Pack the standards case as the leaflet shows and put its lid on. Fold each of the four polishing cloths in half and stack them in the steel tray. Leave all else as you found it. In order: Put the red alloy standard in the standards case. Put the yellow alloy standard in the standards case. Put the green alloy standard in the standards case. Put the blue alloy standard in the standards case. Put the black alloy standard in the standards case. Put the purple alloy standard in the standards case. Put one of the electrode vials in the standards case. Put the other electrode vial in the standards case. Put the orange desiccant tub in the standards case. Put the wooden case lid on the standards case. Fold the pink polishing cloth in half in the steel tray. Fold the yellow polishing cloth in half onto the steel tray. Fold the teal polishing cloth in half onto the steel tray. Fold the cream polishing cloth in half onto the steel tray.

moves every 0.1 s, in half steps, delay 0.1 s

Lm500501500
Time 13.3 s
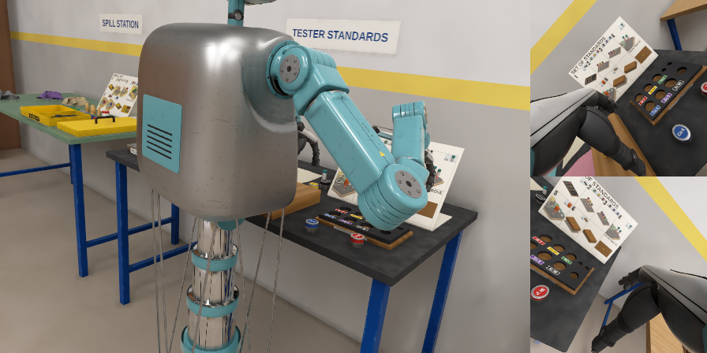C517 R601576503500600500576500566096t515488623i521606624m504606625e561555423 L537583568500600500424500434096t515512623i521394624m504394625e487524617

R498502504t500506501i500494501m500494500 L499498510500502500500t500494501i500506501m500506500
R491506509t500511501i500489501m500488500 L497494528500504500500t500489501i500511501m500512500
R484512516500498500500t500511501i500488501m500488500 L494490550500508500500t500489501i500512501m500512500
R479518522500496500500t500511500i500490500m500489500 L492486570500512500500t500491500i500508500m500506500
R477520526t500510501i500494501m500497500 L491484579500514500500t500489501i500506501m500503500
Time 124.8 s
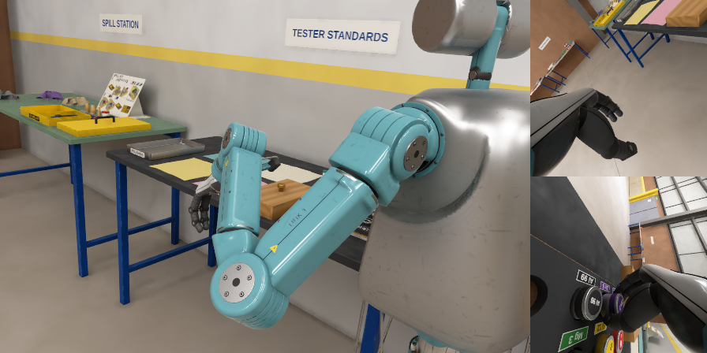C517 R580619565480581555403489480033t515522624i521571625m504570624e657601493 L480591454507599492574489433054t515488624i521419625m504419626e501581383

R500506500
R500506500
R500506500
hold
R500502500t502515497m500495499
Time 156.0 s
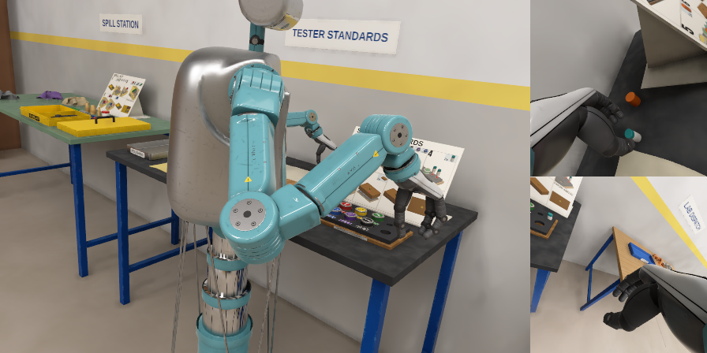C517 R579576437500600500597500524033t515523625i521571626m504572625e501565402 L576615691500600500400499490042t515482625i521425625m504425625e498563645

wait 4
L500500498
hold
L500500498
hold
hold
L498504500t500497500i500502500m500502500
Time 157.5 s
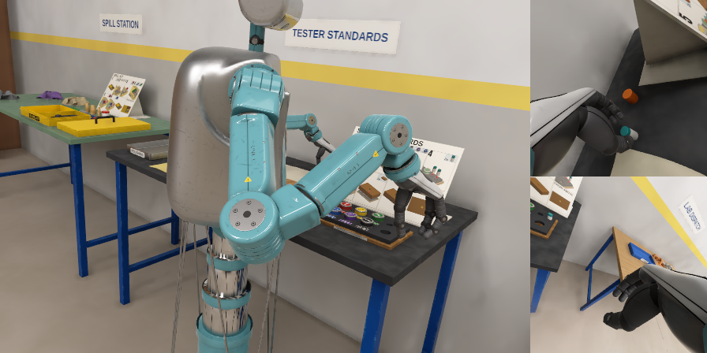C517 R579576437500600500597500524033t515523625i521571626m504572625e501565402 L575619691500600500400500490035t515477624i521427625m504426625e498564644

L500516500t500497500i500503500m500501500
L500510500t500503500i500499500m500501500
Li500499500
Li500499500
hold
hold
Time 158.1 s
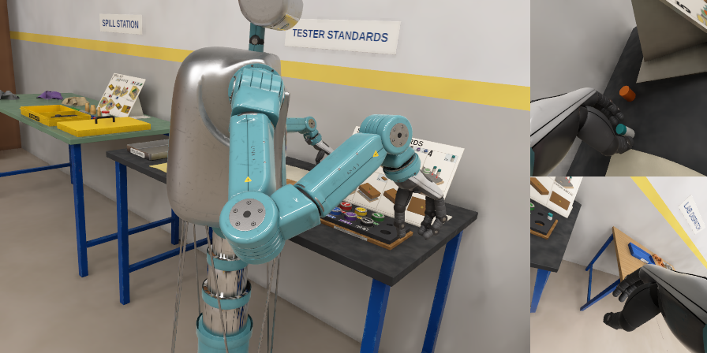C517 R579576437500600500597500524033t515523625i521571626m504572625e501565402 L575622691500600500400500490035t515478624i521429625m504428625e499565643

Lt500496500i500505500m500504500
hold
Li500505500m500504500
Lt500497500i500505500m500504500
Lt500497500i500505500m500504500
Li500505500m500504500
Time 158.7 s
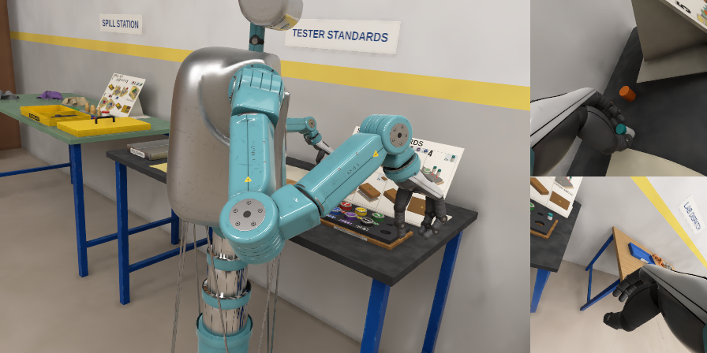C517 R579576437500600500597500524033t515523625i521571626m504572625e501565402 L575622690500600500400500490024t515474624i521435625m504434625e499565643

Lt500497500i500505500m500504500
Lt500497500i500505500m500504500
Lt500497500i500505500m500504500
Lt499497500i500505500m500504500
Lt499496500i500505500m500504500
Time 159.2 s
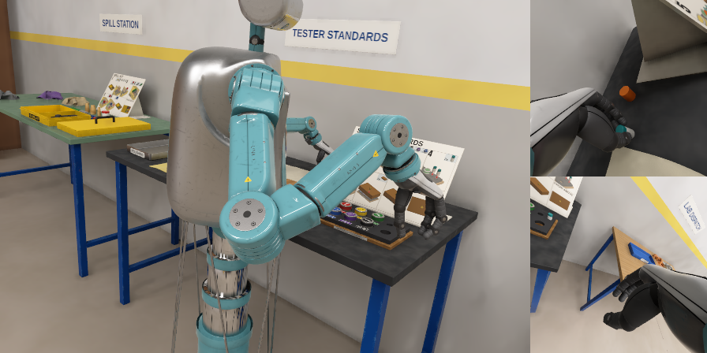C517 R579576437500600500597500524033t515523625i521571626m504572625e501565402 L575622691500600500400500490013t516470624i521443626m504440625e499565643

Lt500501500m500502500
Lt501497499m500500499
Lt501492498i500504498m500501499
hold
Lt500494499i500502499m500503500
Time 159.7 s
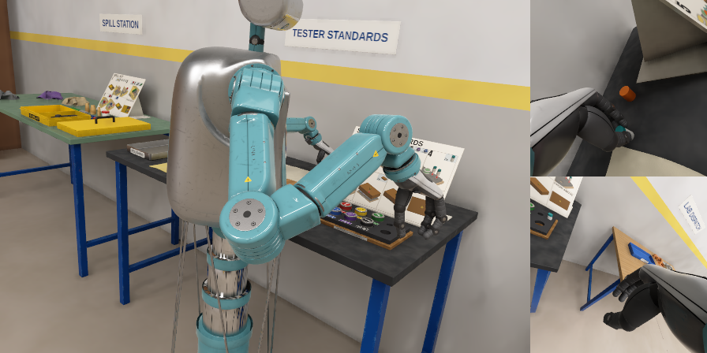C517 R579576437500600500597500524033t515523625i521571626m504572625e501565402 L575622691500600500400500490009t516468624i521447625m504441625e499565643

Lt500496499m500504499
hold
Li500502499
hold
hold
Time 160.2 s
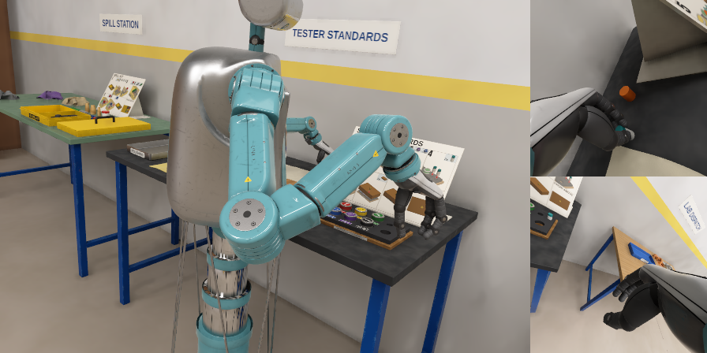C517 R579576437500600500597500524033t515523625i521571626m504572625e501565402 L575622691500600500400500490008t516467624i521447625m504441626e499565643

Lt500495499m501504498
Li499502500
hold
Lt500494499
hold
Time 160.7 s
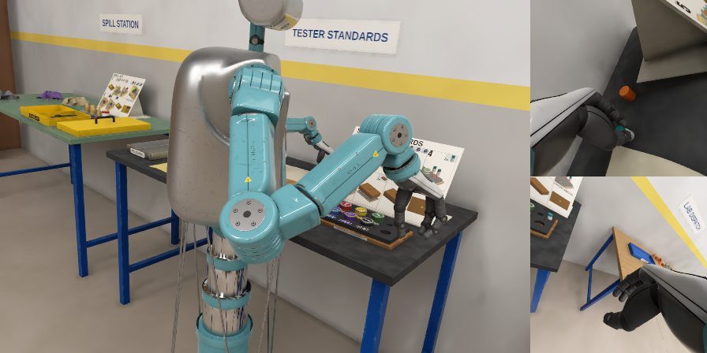C517 R579576437500600500597500524033t515523625i521571626m504572625e501565402 L575622690500600500400500490008t516467624i521447625m504441625e499565643

Lt500495499
Li500501499
hold
hold
hold
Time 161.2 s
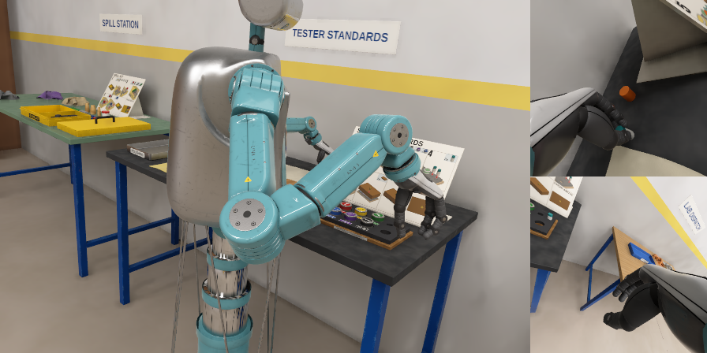C517 R579576437500600500597500524033t515523625i521571626m504572625e501565402 L575622690500600500400500490008t516467624i521447625m504441625e499565643

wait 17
Lt499495498i500501500
L500490500
L500474500
L498452500
L495434493
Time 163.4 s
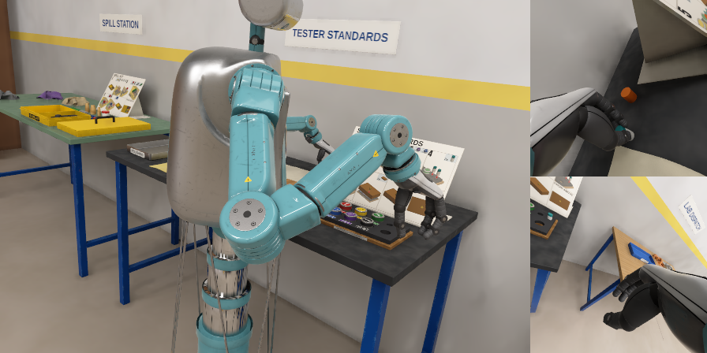C517 R579576437500600500597500524033t515523625i521571626m504572625e501565402 L575620690500600500400500490008t516467624i521447625m504441625e498564644

L484436480500504500500
L470454462500510500500t499494499m500505498
L460472445498514500500t499493498i500502499
L451484434498516500500m500506498e438522479
L448488430498516500500
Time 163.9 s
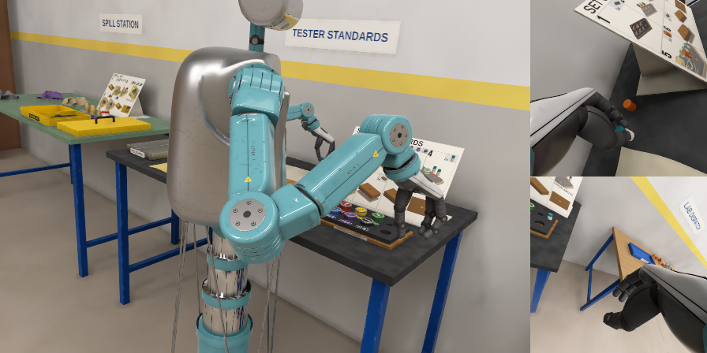C517 R579576437500600500597500524033t515523625i521571626m504572625e501565402 L570606683500600501400500496008t515467624i521447625m504441625e486563645

L448490430498516500500
L450490430498518502500
L448490430498518502500
L454492428498516500500
L466492428498514500500
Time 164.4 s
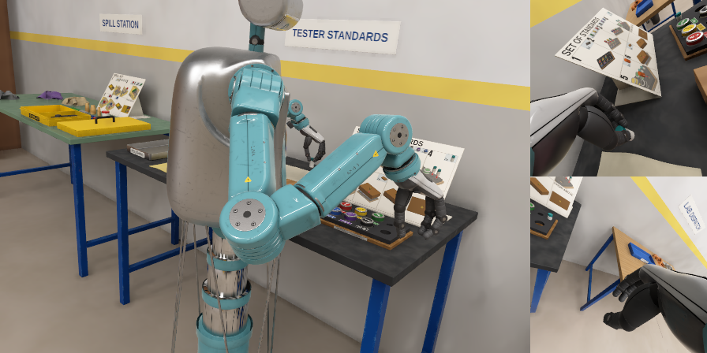C517 R579576437500600500597500524033t515523625i521571626m504572625e501565402 L556603664500600501401500512008t515467624i521447625m504441626e470568637

L488494426498510500500
L515498425500506502500
L533500425
L541500424
L543500422
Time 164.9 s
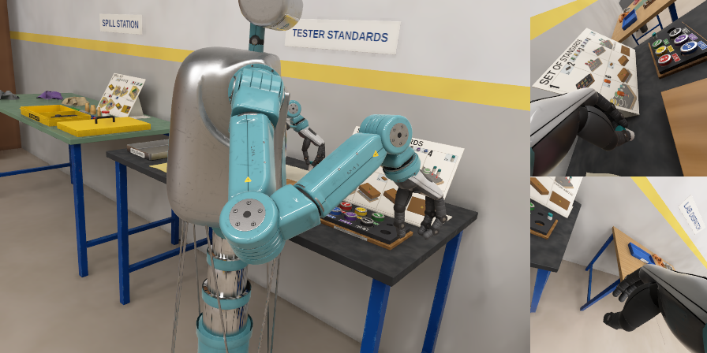C517 R579576437500600500597500524033t515523625i521571626m504572625e501565402 L555601644499600501402499519008t515467624i521447625m504441626e465570633

L545498423
L545500425498500498500
L545500425e547524491
L545500425498494500500
L547500425500486500500
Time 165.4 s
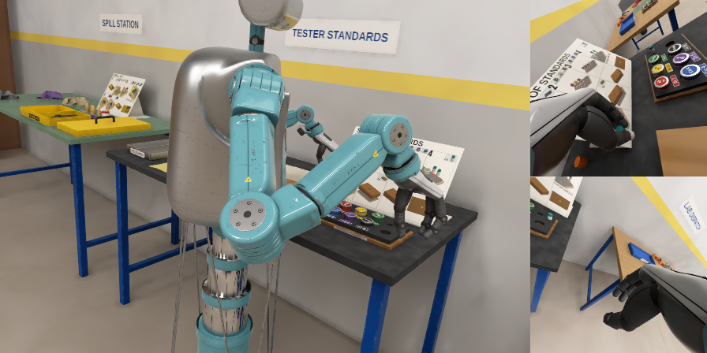C517 R579576437500600500597500524033t515523625i521571626m504572625e501565402 L567601623500600500402500519008t515467624i521447625m504441626e476575633

L549500425500480500500
L551500427500478500500
L551500427500476500500e574538448
L549502427500474500500e576536436
L549500427502474500500e574528434
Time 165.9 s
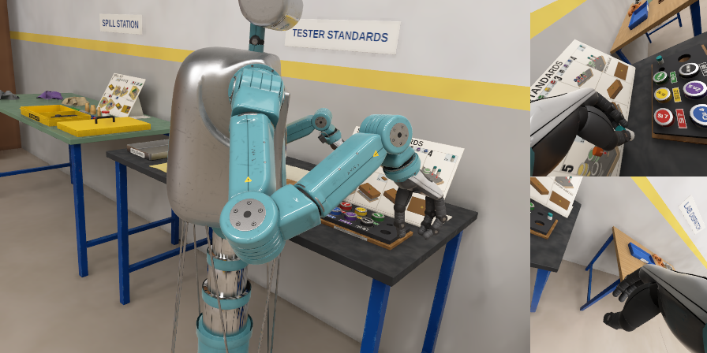C517 R579576437500600500597500524033t515523625i521571626m504572625e501565402 L580602603499600500400499501008t515467624i521447625m504441626e494584624

L551500427502474500500
L551500427500474500500
L551502427500474500500
L551502427502474500500
L549500427502476500500e567490439
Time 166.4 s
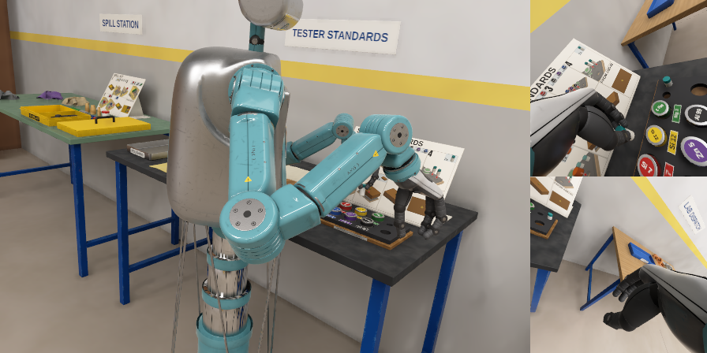C517 R579576437500600500597500524033t515523625i521571626m504572625e501565402 L594602583498600501403498476008t515467624i521447625m504441626e514589605

L549500427500476500500e573476462
L551502427500474500500e573470460
L548508435502476500500e558476446
L541516440500480500500e539482440
L527530457500486500500
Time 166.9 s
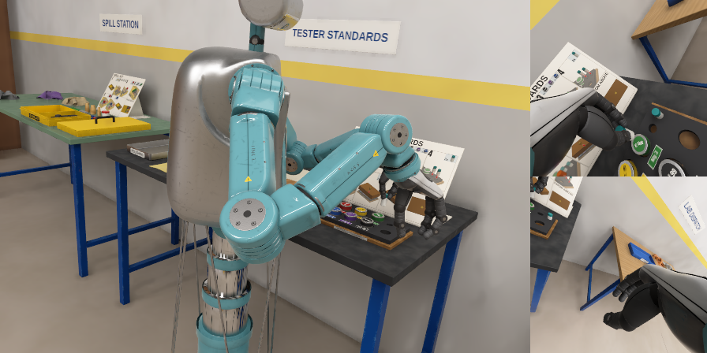C517 R579576437500600500597500524033t515523625i521571626m504572625e501565402 L607603564496600502411498454008t515467624i521447625m504441626e532584590

L515546478500492500500
L505550493
L500542498
L500526500
L500510500
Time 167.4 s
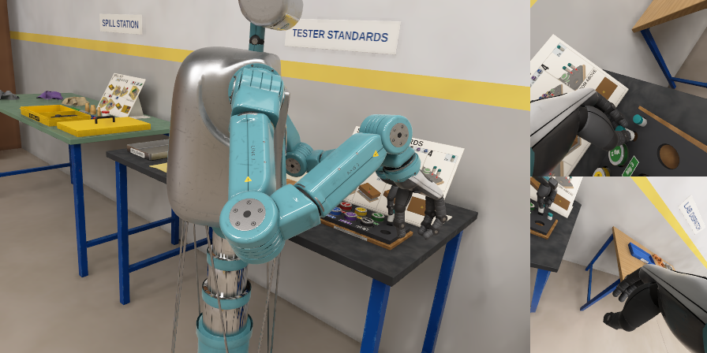C517 R579576437500600500597500524033t515523625i521571626m504572625e501565402 L611613558496600502415497447008t515467624i521447625m504441626e533584584

hold
hold
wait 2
L500500500500500498500
L500502500502500498500
L500502500504500496500
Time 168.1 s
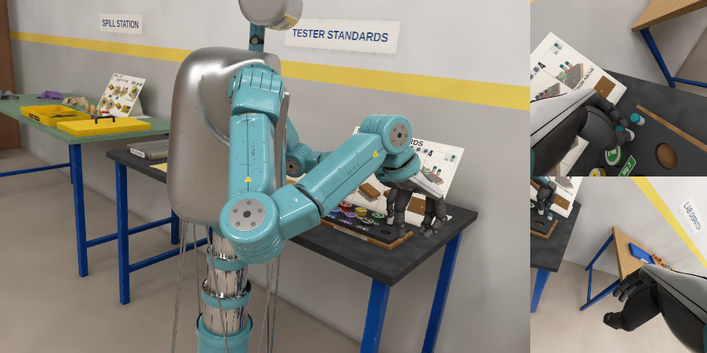C517 R579576437500600500597500524033t515523625i521571626m504572625e501565402 L611615558497600502415498448008t515467624i521447625m504441626e533584584

L500502500506500497500
L498502500504500496500
L500502500
hold
L500500502
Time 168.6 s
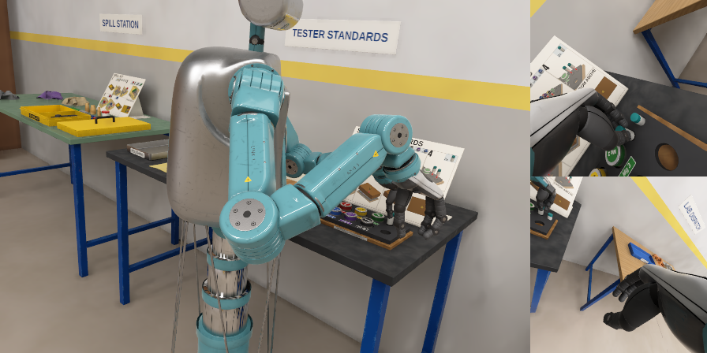C517 R579576437500600500597500524033t515523625i521571626m504572625e501565402 L611615558499600505415502448008t515467624i521447625m504441626e532584584

hold
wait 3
L500502502
L500506502
L500508500
L500508500
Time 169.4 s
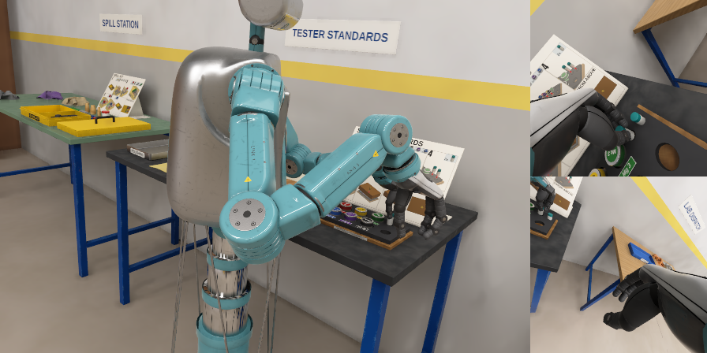C517 R579576437500600500597500524033t515523625i521571626m504572625e501565402 L611616558499600505415502448008t515467624i521447625m504441626e532585584

L500508500
L500508500
L500506500
L500506500
L500506500
